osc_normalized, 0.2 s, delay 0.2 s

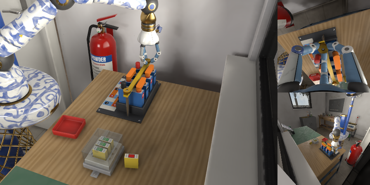R 540 345 135, 0 1 -100, 70 -72 -1, 22, tips 0 -21 146, 16 8 145, -14 10 145. Base. Camera 825 -585 692, -26 75 -61, 94 33 0

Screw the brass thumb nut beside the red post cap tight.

[0.005, 0.000, 0.005, 0.000, -0.002, 0.191, 0.64, 0.000, -0.011, 0.003, 0.007, 0.005, 0.004, -0.007, 0.005, 0.004, 0.000, 0.000, 0.000]
